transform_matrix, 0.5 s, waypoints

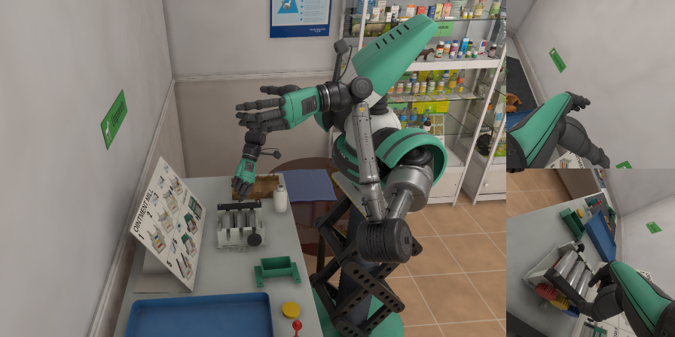R 410 -185 138, 41 -6 -91, 21 98 3, 18, tips 20 24 125, 15 71 126, 6 44 74, -10 40 66, -22 39 60. L 458 195 673, 74 -66 -11, -66 -75 4, 96, tips 15 12 123, 21 -106 124, 4 -106 125, -13 -107 122, -28 -104 102. Base. Camera 667 940 986, -22 -81 -53, -96 28 -2
right matrix: -0.888 0.210 0.409 0.410 0.203 0.977 -0.061 -0.185 -0.413 0.029 -0.910 0.138; gripper: 0.018; thumb: 0.020 0.024 0.125; index: 0.015 0.071 0.126; middle: 0.006 0.044 0.074; ring: -0.010 0.040 0.066; little: -0.022 0.039 0.060
left matrix: 0.106 -0.661 0.743 0.458 -0.044 -0.749 -0.661 0.195 0.993 0.037 -0.109 0.673; gripper: 0.096; thumb: 0.015 0.012 0.123; index: 0.021 -0.106 0.124; middle: 0.004 -0.106 0.125; ring: -0.013 -0.107 0.122; little: -0.028 -0.104 0.102
base: 0.000 0.000 0.000

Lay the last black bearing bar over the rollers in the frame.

right matrix: -0.796 0.196 0.572 0.383 0.223 0.975 -0.023 -0.263 -0.562 0.109 -0.820 0.095; gripper: 0.019; thumb: 0.016 0.023 0.125; index: 0.015 0.071 0.125; little: -0.021 0.039 0.060
left matrix: 0.107 -0.661 0.743 0.459 -0.045 -0.750 -0.660 0.194 0.993 0.037 -0.110 0.672
